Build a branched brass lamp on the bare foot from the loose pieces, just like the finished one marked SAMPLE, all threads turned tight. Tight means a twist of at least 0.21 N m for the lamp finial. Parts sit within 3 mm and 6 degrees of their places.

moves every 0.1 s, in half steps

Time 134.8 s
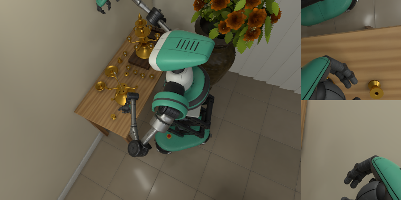C563 R409705527494593535409510459023t515528624i524566626m507566626r490540566l479540559e493712510 L423805383414550496450414491024t514473624i524434625m507434625r490460566l478460560e461766305

R551548593496522501500 L503504478501450471500
R548560588494520500500 L502502480503448471500
R546572581494518500500 L501500482503448471500
R543578578492518500500 L501500482504450472500e485490508
R540582573490518497500 L501498484506450473500e480472496
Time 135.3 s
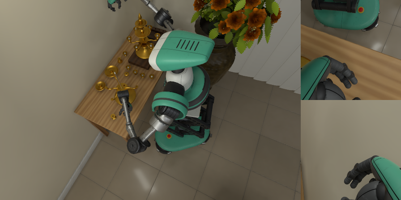C563 R422719550500595532403508476023t515528624i524566626m507566626r490540566l479540559e505723519 L425807376438570464439428465024t514473624i524434625m507434625r490460566l478460560e459768310

R539586571490518497500 L499496483508448475500e486474491
R538588568490518497500 L500496485510448476500e498490493
R538590568490520497500 L500496485512448476500
R536592566490520497500e536522511 L500494487512450476500
R537594564490520497500 L499494489513450477500
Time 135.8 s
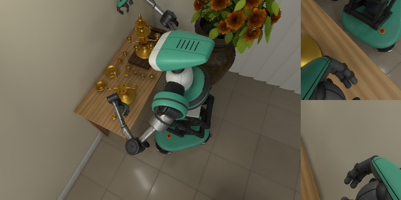C563 R432744569507597522401509493023t515528624i524566626m507566626r490540566l479540559e515731523 L427806372479584450449447432024t514473624i524434625m507434625r490460566l478460560e458765308

R537594562490520497500 L500494492513448477500
R537594562492522500500 L500494492515448478500
R537592562496524501500 L500492494517448480500
R537594562497526501500 L499492496516448482500
R538594560499526502500 L499492497516448482500
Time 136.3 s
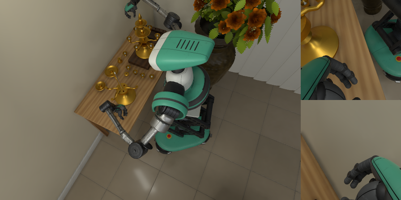C563 R442767584511598514401510512023t515528624i524566626m507566626r490540566l479540559e521737524 L428805371517591461478465409024t514473624i524434625m507434625r490460566l478460560e462765303

R538594560501528503500 L498490499518450483500
R539594556503528503500 L497490503518450483500
R538596552507528504500 L498490506518448483500e533504475
R535592542509524505500 L498490508520448483500e537506474
R532586533511522505500 L498488508521448486500e540502471
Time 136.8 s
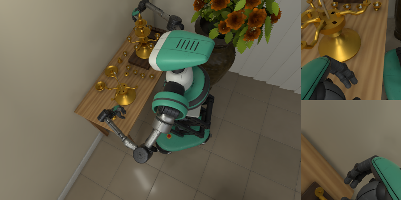C563 R451791598512598514406506535023t515528624i524566626m507566626r490540566l479540559e525743524 L429802373543590490517481403024t514473624i524434625m507434625r490460566l478460560e470765297

R525570522513516506500 L497488510521448488500
R519554514513512506500 L498490514521448488500
R508532507 L499490518523448488500
L499490518523448488500
L500490521524448491500
